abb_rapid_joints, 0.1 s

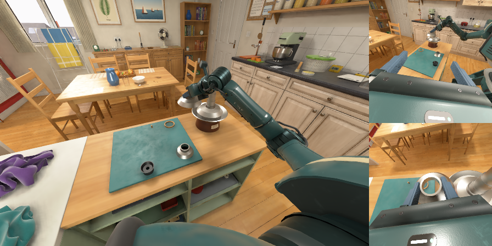R joints 51 43 -29 104 -138 75 23, 619 -263 253, 80 14 -58, 18 -98 1, 51. L joints 2 56 43 107 -49 88 -53, 362 362 357, 39 -90 -17, -91 -37 -17, 110. Torso joints 372. Base. Head -22 38. Camera 110 -32 513, 73 -29 -62, -37 -93 0
T_ROB_R: MoveAbsJ [50.7,43.0,-29.3,103.8,-137.6,74.7,23.2], vmax, fine, tool0;
T_ROB_R: g_MoveTo 51.2;
T_ROB_L: MoveAbsJ [2.0,55.7,42.5,106.6,-48.5,88.2,-52.6], vmax, fine, tool0;
T_ROB_L: g_MoveTo 110.0;
Set_torso [372.0];
Set_base [0.0,0.0,0.0];
Set_head [-21.6,38.1];

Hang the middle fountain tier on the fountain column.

T_ROB_R: MoveAbsJ [57.5,43.6,-28.0,100.7,-135.5,80.0,22.6], vmax, fine, tool0;
T_ROB_R: g_MoveTo 40.6;
Set_base [-0.1,0.0,0.0];
Set_head [-21.5,38.0];
